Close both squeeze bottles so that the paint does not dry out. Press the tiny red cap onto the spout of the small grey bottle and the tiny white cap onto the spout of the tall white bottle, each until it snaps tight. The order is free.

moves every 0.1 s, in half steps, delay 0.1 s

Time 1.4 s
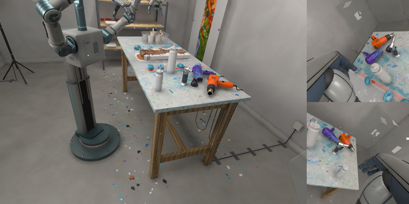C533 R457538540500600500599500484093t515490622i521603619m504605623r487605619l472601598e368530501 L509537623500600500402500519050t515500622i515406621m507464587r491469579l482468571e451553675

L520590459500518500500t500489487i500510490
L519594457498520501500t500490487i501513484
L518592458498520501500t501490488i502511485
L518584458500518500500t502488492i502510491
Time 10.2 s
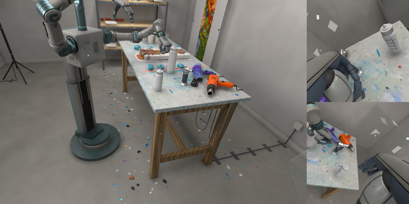C533 R457538540500600500599500484093t515490622i521603619m504605623r487605619l472601598e368530501 L528603582500600500436500577000t518459603i520447602m507466578r492470571l483469562e469592666

L485508485500504500500r500500499
L471518468500508500500t500502500i500497500m499499503r500500501l500500502
L453530448500512500500t500507501i499491502m499499505r500499503l500499504
L439536436500514500500t499509500i498487503m500499506r500498507l500499505
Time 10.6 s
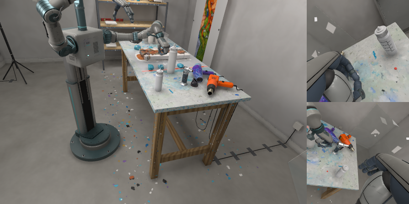C533 R457538541500600500599500484093t515490622i521603619m504605623r487605619l472601598e368530501 L523606578500600500439500579000t518460603i520446602m507466579r492470572l483469563e469593665

L436538430500514500500t500509500m500499505r500499504l500499504
L436538430500514500500t500506501i499494501m500499503r500499503
L437536428498516501500t500503501m500499503l499499504
L437534425498516501500m500499502
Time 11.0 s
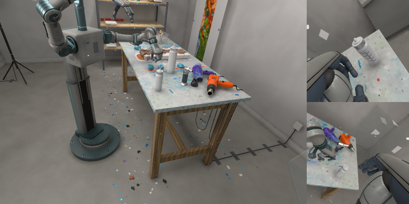C533 R457538540500600500599500484093t515490622i521603619m504605623r487605619l472601598e368530501 L511613564500600501447500585005t517469604i518435605m507465585r492469577l483468567e471596661

L439534424500516500500e514524451
L440530421500516500500e514524444
L441530419498516501500
L443526419500516500500
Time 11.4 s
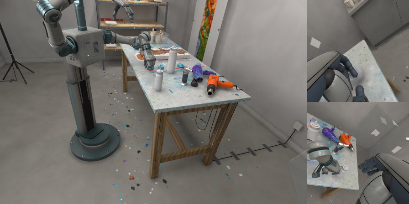C533 R457538541500600500599500484093t515490622i521603619m504605623r487605619l472601598e368530501 L497620547500600500458500591006t517470604i518434605m507464587r492468578l482468570e474601650

L445524418500516500500e507522430
L445522414498516501500e503524423
L448522415498516501500
L448522412500516500500
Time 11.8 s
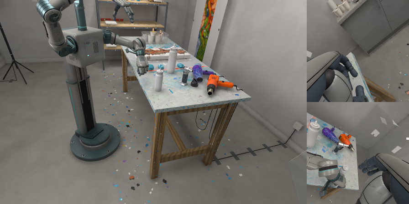C533 R457538541500600500599500484093t515490622i521603619m504605623r487605619l472601598e368530501 L484627527499600500471499596007t517470604i518434605m507464587r492468578l482468570e476605635

L449522414499516498500
L450526415497516499500
L452532414498516501500
L454538418500514500500
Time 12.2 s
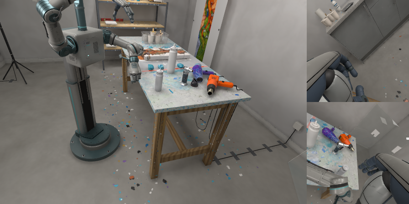C533 R457538540500600500599500484093t515490622i521603619m504605623r487605619l472601598e368530501 L473632508500600500483500599007t517470604i518434605m507464587r492468578l482468570e474607617

L453546421499514498500
L455554424497516499500
L459560427498516501500
L461564430498514501500
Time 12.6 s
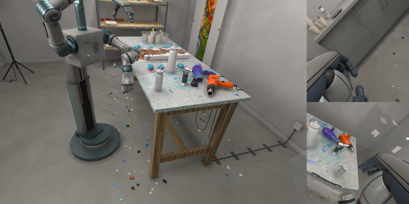C533 R457538540500600500599500484093t515490622i521603619m504605623r487605619l472601598e368530501 L463643490500600501495499600007t517470604i518434605m507464587r492468578l482468570e467610601

L460570433
L463572438
L470566446
L477558458
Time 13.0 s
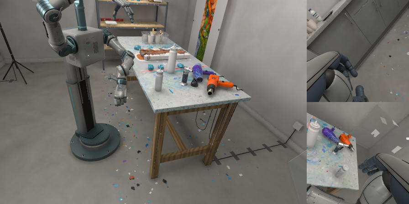C533 R457538540500600500599500484093t515490622i521603619m504605623r487605619l472601598e368530501 L454657476500600501500499600007t517470604i518434605m507464587r492468578l482468570e457614588

L483544470
L490530483
L497514490
hold
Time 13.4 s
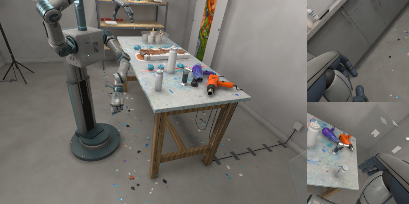C533 R457538540500600500599500484093t515490622i521603619m504605623r487605619l472601598e368530501 L451666470500600500500500600007t517470604i518434605m507464587r492468578l482468570e449616581

L501500502500500500500
L501500502
hold
R500504500 L500504500
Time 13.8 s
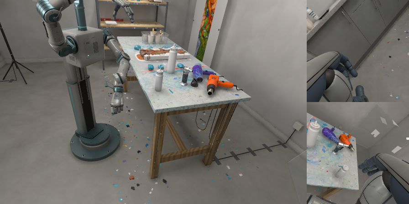C533 R457538540500600500599500484093t515490622i521603619m504605623r487605619l472601598e368530501 L451666470500600500500500600007t517470604i518434605m507464587r492468578l482468570e449617580

R500510500e500510500 L500510500e497510499
R500516500e501518502 L500516500e499518498
R500522500e501524502 L500522500e500524500
R500528500e500528500 L500528500e500528500
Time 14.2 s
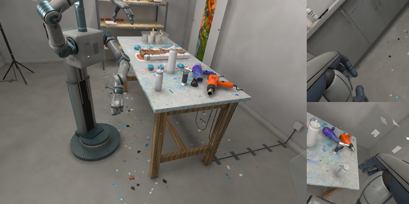C533 R457540541500600500599500484093t515490622i521603619m504605623r487605619l472601598e368532501 L451668470500600500500500600007t517470604i518434605m507464587r492468578l482468570e449619580

R500534500e500534500 L500534500e500534500
R500540500e500540500 L500540500e500540500
R502544499e499542498 L500544500e499542498
R500550500e498542497 L500550500e497544499
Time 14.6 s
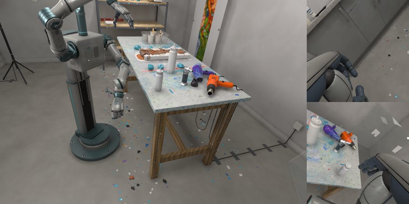C533 R457549541500600500599500484093t515490622i521603619m504605623r487605619l472601598e367539500 L451677470500600500500500600007t517470604i518434605m507464587r492468578l482468570e449626580

R500548500e498542497 L500548500e497542499
R500542500e500540500 L500542500e499540498
R500538500e501540502 L500536500e500538500
R500536500e501538502 L500536500e500538500
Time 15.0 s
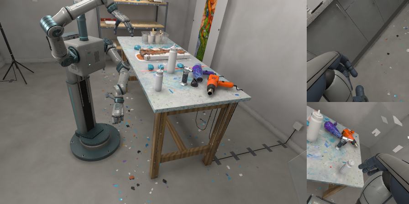C533 R457558540500600500599500484093t515490622i521603619m504605623r487605619l472601598e367548500 L451686470500600500500500600007t517470604i518434605m507464587r492468578l482468570e448636580

R500540500e500540500 L500540500e500540500
R500542500e500540500 L500542500e499540498
R500538500e500540500 L500538500e500540500
R500536500e501538502 L500536500e500538500
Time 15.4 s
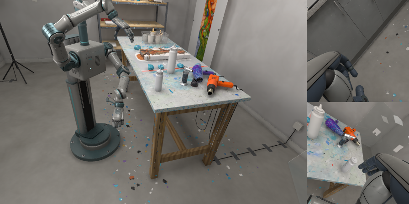C533 R457567540500600500599500484093t515490622i521603619m504605623r487605619l472601598e367557500 L451695470500600500500500600007t517470604i518434605m507464587r492468578l482468570e448644580

R499540503e500538500 L500540500e500538500
R498540501e500538500 L500540500e499538498
R500538500e500538500 L500538500e500538500
R500538500e501538502 L500538500e500538500
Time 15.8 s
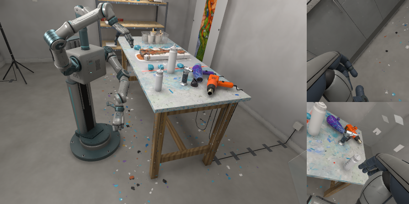C533 R457577540500600500599500484093t515490622i521603619m504605623r487605619l472601598e367565500 L451704470500600500500500600007t517470604i518434605m507464587r492468578l482468570e448653580

R500538500e501538502 L500538500e500538500
R500538500e500540500 L500538500e500540500
R500538500e500540500 L500538500e500538500
R500540500e500540500 L500540500e500538500
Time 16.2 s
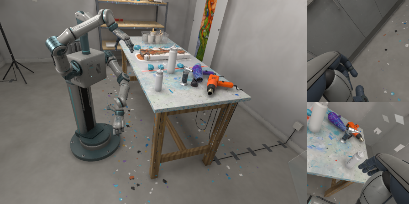C533 R457584541500600500599500484093t515490622i521603619m504605623r487605619l472601598e367574500 L451712470500600500500500600007t517470604i518434605m507464587r492468578l482468570e448661580

R500540500e500538500 L500538500e500538500
R500534500e501538502 L500534500e500538500
R500538500e501540502 L500540500e499540498
R500540500e500540500 L500542500e500540500
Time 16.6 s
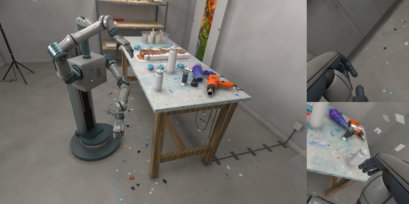C533 R457593541500600500599500484093t515490622i521603619m504605623r487605619l472601598e367583500 L451721470500600500500500600007t517470604i518434605m507464587r492468578l482468570e448670580

R502542499e500540500 L500540500e500540500
R502538499e500538500 L500536500e500538500
R500538500e500538500 L500538500e500538500
R498536501e501538502 L500538500e500538500
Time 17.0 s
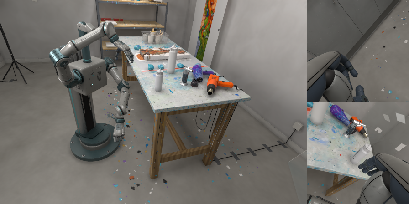C533 R457601540500600500599500484093t515490622i521603619m504605623r487605619l472601598e367591500 L451729470500600500500500600007t517470604i518434605m507464587r492468578l482468570e448679580

R500538500e500540500 L500540500e500538500
R500538500e500538500 L500538500e500538500
R500540500e500538500 L500540500e500538500
R500538500e500538500 L500538500e500538500
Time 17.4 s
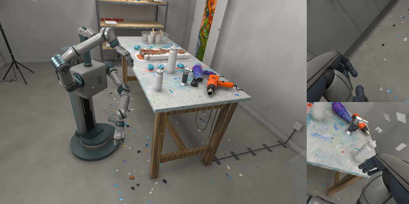C533 R457610540500600500599500484093t515490622i521603619m504605623r487605619l472601598e367600500 L451737470500600500500500600007t517470604i518434605m507464587r492468578l482468570e448687580

R500538500e500538500 L500538500e500538500
R500538500e500538500 L500536500e500538500
R500538500e501538502 L500536500e500538500
R500538500e500540500 L500538500e500540500
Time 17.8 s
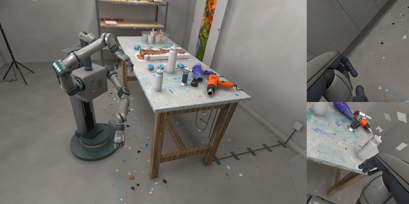C533 R457619541500600500599500484093t515490622i521603619m504605623r487605619l472601598e367608500 L451747470500600500500500600007t517470604i518434605m507464587r492468578l482468570e448695580

R500538500e500540500 L500540500e500540500
R500540500e500540500 L500542500e500540500
R500540500e500538500 L500538500e500538500
R500538500e500538500 L500538500e500538500
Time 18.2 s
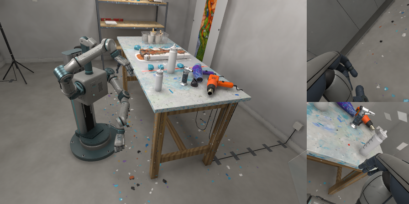C533 R457628540500600500599500484093t515490622i521603619m504605623r487605619l472601598e367617500 L451756470500600500500500600007t517470604i518434605m507464587r492468578l482468570e448704580

R500536500e501538502 L500536500e500538500
R500534500e502538503 L500534500e502538499
R500530500e503538505 L500528500e504536500
R500522500e502528503 L500522500e502526499
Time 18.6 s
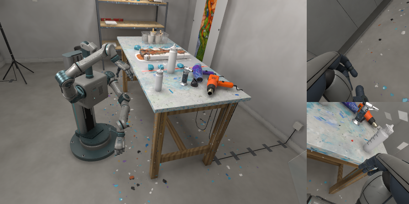C533 R457635540500600500599500484093t515490622i521603619m504605623r487605619l472601598e367625500 L451763470500600500500500600007t517470604i518434605m507464587r492468578l482468570e448713580

R500514500e501516502 L500516500e500516500
R500508500e500508500 L500508500e500508500
hold
hold
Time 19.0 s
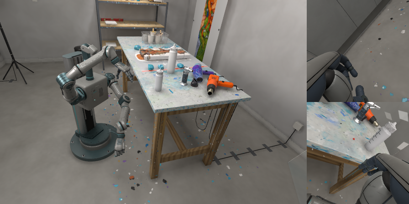C533 R457638541500600500599500484093t515490622i521603619m504605623r487605619l472601598e368630501 L451766470500600500500500600007t517470604i518434605m507464587r492468578l482468570e449717580

hold
L500504500
R500508500 L500508500
R500516500e499516498 L500516500e500516500
R499524498e500526500 L500524500e500526500
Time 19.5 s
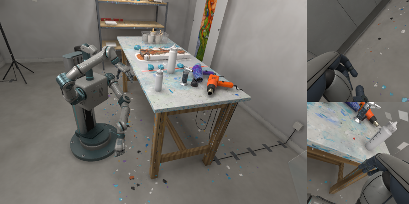C533 R457639541500600500599500484093t515490622i521603619m504605623r487605619l472601598e367630501 L451766470500600500500500600007t517470604i518434605m507464587r492468578l482468570e449717580

R500532500e501534502 L500532500e500534500
R500536500e500538500 L500538500e500536500
R500546500e499542498 L500546500e500542500
R502552499e498542497 L500550500e497544499
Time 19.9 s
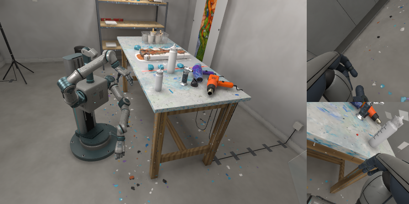C533 R457645541500600500599500484093t515490622i521603619m504605623r487605619l472601598e368637500 L451773470500600500500500600007t517470604i518434605m507464587r492468578l482468570e449724580

R500546500e499542498 L500546500e497544499
R498544501e500542500 L500544500e499542498
R498540501e500542500 L500540500e500540500
R500540500e500540500 L500540500e500540500
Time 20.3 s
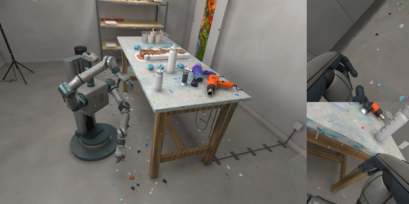C533 R457656540500600500599500484093t515490622i521603619m504605623r487605619l472601598e367646500 L451784470500600500500500600007t517470604i518434605m507464587r492468578l482468570e448733580

R500542500e500540500 L500542500e500540500
R500540500e501540502 L500540500e500540500
R500540500e501540502 L500538500e500540500
R501540502e501540502 L500538500e500540500
